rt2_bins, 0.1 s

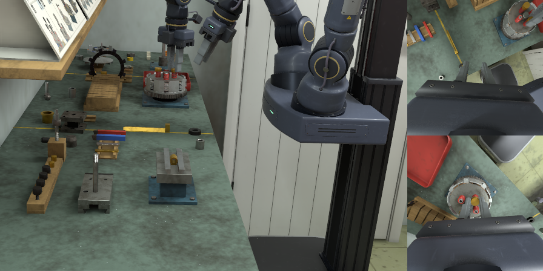R 483 -9 111, -1 0 -100, -69 72 0, 19. L 428 238 194, 36 -22 -91, -51 -86 1, 30. Base. Camera 607 1759 507, -12 -94 -33, -99 11 7

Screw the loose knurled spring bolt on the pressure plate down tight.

0 128 128 128 128 128 128 176 128 128 128 128 128 128 186 128 128 128
